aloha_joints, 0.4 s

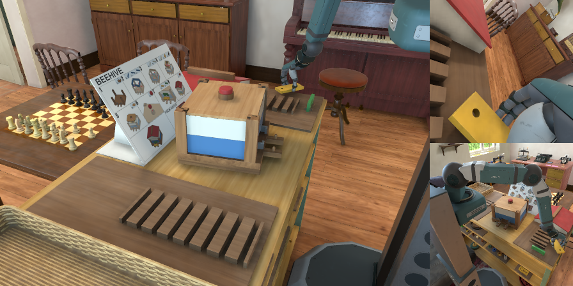R joints 47 86 77 -22 -10, 470 -432 50, -5 -10 -99, 77 -63 2, 45, tips 16 14 124, 21 74 126, 4 74 125. Torso joints 918. Base. Camera 192 964 611, 35 -77 -53, -91 -42 0
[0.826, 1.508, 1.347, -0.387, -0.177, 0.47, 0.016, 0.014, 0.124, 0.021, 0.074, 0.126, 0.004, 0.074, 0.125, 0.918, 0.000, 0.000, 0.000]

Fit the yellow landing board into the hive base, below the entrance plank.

[0.735, 1.369, 1.699, -0.586, -0.213, 0.32, 0.016, 0.029, 0.122, 0.021, 0.066, 0.124, 0.004, 0.069, 0.124, 0.918, 0.000, 0.000, 0.000]
